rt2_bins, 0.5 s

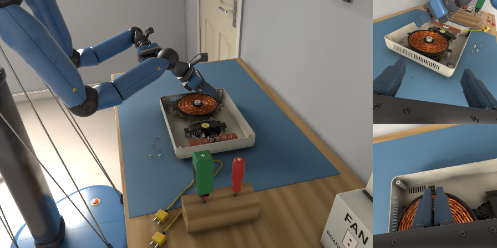R 646 -39 105, 72 0 -70, 0 -100 -1, 8. L 487 179 138, 34 -87 -35, -93 -36 0, 94. Base. Camera 322 -1040 690, 18 80 -57, 97 -24 -3

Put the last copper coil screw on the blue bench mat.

0 36 102 128 128 128 128 255 154 77 122 144 137 155 126 128 128 128
